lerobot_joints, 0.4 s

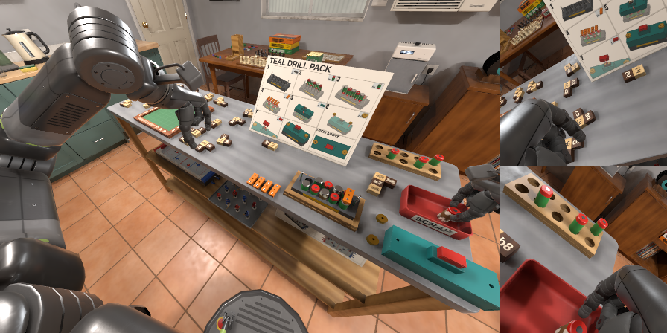R joints 127 77 -122 117 62 -66 64, 482 -386 19, 0 0 -100, 95 -30 -1, 18, tips 15 24 124, 15 70 126, 7 43 74, -10 39 65, -22 40 59. L joints 98 65 -55 127 79 -99 56, 421 259 171, 0 -1 -100, -100 1 0, 39, tips 15 -9 124, 15 -84 125, 6 -43 74, -10 -40 66, -21 -39 60. Torso joints 211. Base. Head 18 40. Camera 134 26 416, 64 24 -73, 31 -95 -4
{"right_j1.pos": 126.9, "right_j2.pos": 77.2, "right_j3.pos": -121.6, "right_j4.pos": 117.2, "right_j5.pos": 61.8, "right_j6.pos": -66.1, "right_j7.pos": 64.2, "right_grip.pos": 19, "right_thumb_x.pos": 15.4, "right_thumb_y.pos": 23.5, "right_thumb_z.pos": 124.2, "right_index_x.pos": 15.2, "right_index_y.pos": 70.5, "right_index_z.pos": 125.6, "right_middle_x.pos": 6.7, "right_middle_y.pos": 43.3, "right_middle_z.pos": 73.6, "right_ring_x.pos": -10.1, "right_ring_y.pos": 39.4, "right_ring_z.pos": 64.6, "right_little_x.pos": -21.9, "right_little_y.pos": 39.6, "right_little_z.pos": 59.2, "left_j1.pos": 97.7, "left_j2.pos": 65.2, "left_j3.pos": -54.8, "left_j4.pos": 126.8, "left_j5.pos": 79.3, "left_j6.pos": -99.1, "left_j7.pos": 56.0, "left_grip.pos": 41, "left_thumb_x.pos": 15.4, "left_thumb_y.pos": -9.4, "left_thumb_z.pos": 124.5, "left_index_x.pos": 15.4, "left_index_y.pos": -83.7, "left_index_z.pos": 125.5, "left_middle_x.pos": 6.2, "left_middle_y.pos": -43.4, "left_middle_z.pos": 74.0, "left_ring_x.pos": -10.1, "left_ring_y.pos": -40.0, "left_ring_z.pos": 66.0, "left_little_x.pos": -21.3, "left_little_y.pos": -38.9, "left_little_z.pos": 60.0, "t1.pos": 211.2, "forward.pos": 0.0, "left.pos": 0.0, "turn_left.pos": 0.0, "pan.pos": 18.0, "tilt.pos": 40.1}

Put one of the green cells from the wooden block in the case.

{"right_j1.pos": 128.6, "right_j2.pos": 77.2, "right_j3.pos": -120.0, "right_j4.pos": 117.0, "right_j5.pos": 64.2, "right_j6.pos": -68.3, "right_j7.pos": 62.6, "right_grip.pos": 19, "right_thumb_x.pos": 15.6, "right_thumb_y.pos": 23.5, "right_thumb_z.pos": 124.2, "right_index_x.pos": 15.2, "right_index_y.pos": 70.3, "right_index_z.pos": 125.6, "right_middle_x.pos": 6.6, "right_middle_y.pos": 43.3, "right_middle_z.pos": 73.8, "right_ring_x.pos": -10.0, "right_ring_y.pos": 40.0, "right_ring_z.pos": 65.5, "right_little_x.pos": -20.9, "right_little_y.pos": 38.7, "right_little_z.pos": 59.9, "left_j1.pos": 97.7, "left_j2.pos": 65.2, "left_j3.pos": -54.8, "left_j4.pos": 126.8, "left_j5.pos": 79.3, "left_j6.pos": -99.1, "left_j7.pos": 56.0, "left_grip.pos": 41, "left_thumb_x.pos": 16.1, "left_thumb_y.pos": -10.0, "left_thumb_z.pos": 124.4, "left_index_x.pos": 15.4, "left_index_y.pos": -83.5, "left_index_z.pos": 125.5, "left_middle_x.pos": 6.3, "left_middle_y.pos": -43.5, "left_middle_z.pos": 73.9, "left_ring_x.pos": -10.1, "left_ring_y.pos": -39.6, "left_ring_z.pos": 65.7, "left_little_x.pos": -21.0, "left_little_y.pos": -38.8, "left_little_z.pos": 59.9, "t1.pos": 211.2, "forward.pos": 0.1, "left.pos": 0.2, "turn_left.pos": 0.0, "pan.pos": 18.0, "tilt.pos": 40.1}
